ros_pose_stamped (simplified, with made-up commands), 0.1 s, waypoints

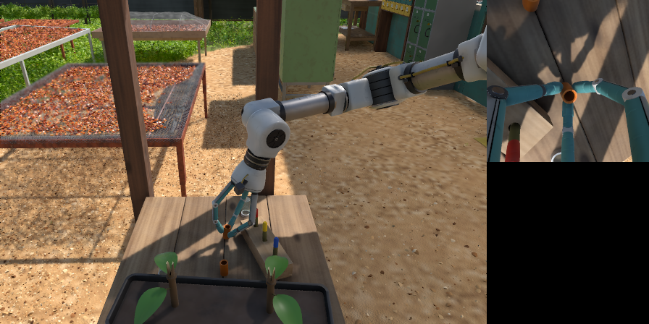R 584 -367 792, 34 0 -94, 56 -80 21, 14, tips 0 -14 199, 11 6 199, -12 7 199. Base. Camera 595 392 1390, -6 -88 -47, -100 7 0
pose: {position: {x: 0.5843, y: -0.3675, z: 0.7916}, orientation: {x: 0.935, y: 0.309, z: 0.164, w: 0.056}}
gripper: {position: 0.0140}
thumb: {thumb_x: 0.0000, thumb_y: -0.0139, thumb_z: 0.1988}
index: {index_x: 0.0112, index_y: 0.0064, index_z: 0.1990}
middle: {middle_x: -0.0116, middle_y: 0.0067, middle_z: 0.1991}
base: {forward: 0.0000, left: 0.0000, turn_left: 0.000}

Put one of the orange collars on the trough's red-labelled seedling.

pose: {position: {x: 0.5886, y: -0.3538, z: 0.8344}, orientation: {x: 0.936, y: 0.308, z: 0.162, w: 0.061}}
gripper: {position: 0.0000}
thumb: {thumb_x: 0.0000, thumb_y: -0.0057, thumb_z: 0.1961}
index: {index_x: 0.0004, index_y: 0.0002, index_z: 0.1945}
middle: {middle_x: -0.0003, middle_y: 0.0001, middle_z: 0.1945}
